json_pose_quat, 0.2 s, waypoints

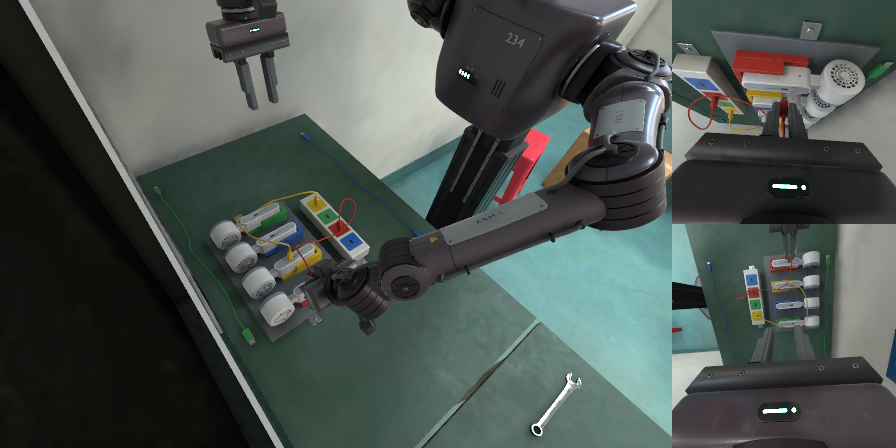R 596 -135 403, 0 23 -97, 100 0 0, 29. L 626 65 99, 0 -66 -75, 100 0 0, 11. Base. Camera 834 342 734, -42 -45 -79, -79 61 7
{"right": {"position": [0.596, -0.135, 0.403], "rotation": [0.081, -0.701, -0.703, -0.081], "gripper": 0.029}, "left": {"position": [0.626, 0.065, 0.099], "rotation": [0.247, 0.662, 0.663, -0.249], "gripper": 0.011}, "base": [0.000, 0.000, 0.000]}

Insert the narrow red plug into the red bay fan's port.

{"right": {"position": [0.596, -0.135, 0.402], "rotation": [0.081, -0.701, -0.703, -0.082]}, "left": {"position": [0.626, 0.065, 0.086], "rotation": [0.248, 0.661, 0.663, -0.249], "gripper": 0.000}}
